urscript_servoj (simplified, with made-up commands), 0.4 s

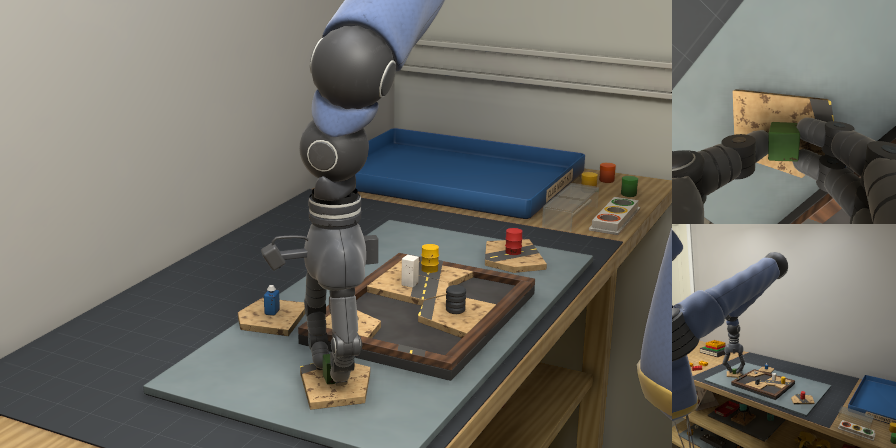R joints 117 -12 -120 109 -49 14 -123, 519 257 49, 0 0 -100, 89 -46 0, 19, tips 0 -22 176, 15 20 177, -15 19 177. Torso joints 661. Camera -421 1004 661, 73 -58 -34, -63 -78 -1
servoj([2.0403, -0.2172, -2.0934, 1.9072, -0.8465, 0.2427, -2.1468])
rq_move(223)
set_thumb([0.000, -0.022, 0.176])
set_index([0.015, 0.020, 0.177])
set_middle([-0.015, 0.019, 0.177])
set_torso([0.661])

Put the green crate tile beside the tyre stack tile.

servoj([2.0585, -0.1751, -2.0592, 1.9235, -0.8805, 0.2670, -2.0176])
rq_move(248)
set_thumb([0.000, -0.003, 0.168])
set_index([0.015, 0.006, 0.172])
set_middle([-0.015, 0.004, 0.172])
